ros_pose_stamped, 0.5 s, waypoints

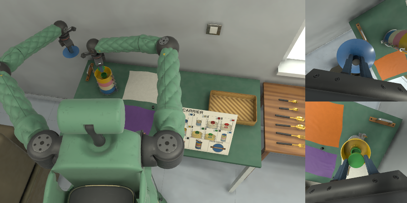R 805 194 248, 0 1 -100, 94 33 0, 46. L 943 416 267, 0 0 -100, -77 -64 0, 21. Base. Camera -306 -233 1672, 51 5 -86, 2 -100 -5
right_pose: {position: {x: 0.8052, y: 0.1939, z: 0.2485}, orientation: {x: -0.577, y: -0.816, z: -0.003, w: 0.002}}
right_gripper: {position: 0.0458}
left_pose: {position: {x: 0.9433, y: 0.4163, z: 0.2668}, orientation: {x: -0.906, y: 0.423, z: 0.001, w: 0.001}}
left_gripper: {position: 0.0208}
base: {forward: 0.0000, left: 0.0000, turn_left: 0.000}

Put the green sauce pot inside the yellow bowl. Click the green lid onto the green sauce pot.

right_pose: {position: {x: 0.8045, y: 0.1914, z: 0.2287}, orientation: {x: -0.578, y: -0.816, z: -0.002, w: 0.001}}
right_gripper: {position: 0.0410}
left_pose: {position: {x: 0.9434, y: 0.4165, z: 0.2669}, orientation: {x: -0.906, y: 0.423, z: 0.000, w: 0.001}}
left_gripper: {position: 0.0132}
